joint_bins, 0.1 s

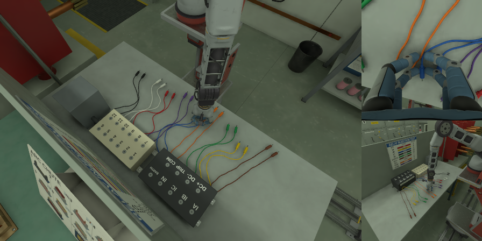R joints -45 62 115 1 2 106, 470 319 13, 0 0 -100, 46 -89 0, 9, tips 18 -12 145, 18 13 145, -18 13 145, -18 -13 145. Torso joints 592. Base. Camera 862 500 830, -36 -28 -89, -64 77 1

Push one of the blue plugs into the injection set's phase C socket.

128 128 128 128 128 128 48 128 129 128 128 126 128 128 128 128 128 128 128 128 128 128 128
